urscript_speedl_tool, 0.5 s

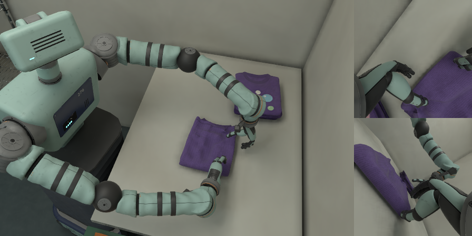R 159 974 528, 40 79 46, 23 -58 78, 44, tips 13 11 104, 18 68 105, 4 68 105. L 228 956 639, -54 83 15, -80 -56 24, 63, tips 12 -1 105, 18 -77 106, 3 -77 105. Base. Camera 1018, 0 79 62, 100 0 0

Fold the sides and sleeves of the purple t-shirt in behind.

speedl(in_tool([0.002, -0.003, 0.006, 0.00, 0.00, 0.00]), a=5) # right
rq_move(114) # right
set_thumb([0.000, 0.000, 0.000]) # right
set_index([0.000, 0.000, 0.000]) # right
set_middle([0.000, 0.000, 0.000]) # right
speedl(in_tool([0.002, -0.002, 0.002, 0.00, 0.02, -0.04]), a=5) # left
rq_move(54) # left
set_thumb([0.000, 0.000, 0.000]) # left
set_index([0.000, 0.000, 0.000]) # left
set_middle([0.000, 0.000, 0.000]) # left
set_base([0.000, 0.000, 0.000])
